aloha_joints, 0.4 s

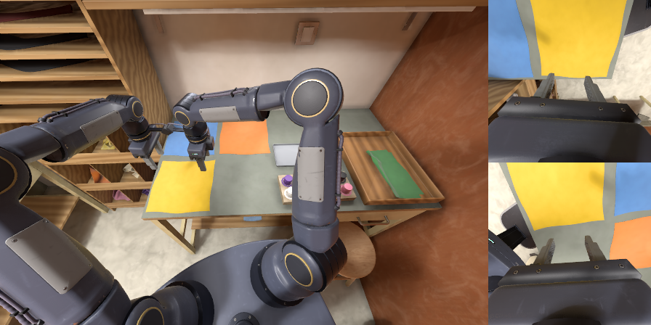R joints -13 39 22 88 -33 70 -19, 470 -28 153, 0 0 -100, 92 -39 0, 59. L joints -7 38 10 79 -27 71 -87, 538 137 153, 1 -1 -100, -92 40 -1, 59. Torso joints 468. Base. Camera 43 -25 674, 57 -21 -80, -34 -94 0
[-0.123, 0.670, 0.182, 1.372, -0.476, 1.235, -1.523, 0.54, -0.229, 0.687, 0.392, 1.529, -0.582, 1.225, -0.332, 0.54, 0.468, 0.000, 0.000, 0.000]

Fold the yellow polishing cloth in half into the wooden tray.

[-0.124, 0.670, 0.182, 1.372, -0.477, 1.236, -1.523, 0.54, -0.229, 0.687, 0.393, 1.530, -0.582, 1.224, -0.332, 0.54, 0.468, 0.002, 0.003, 0.065]
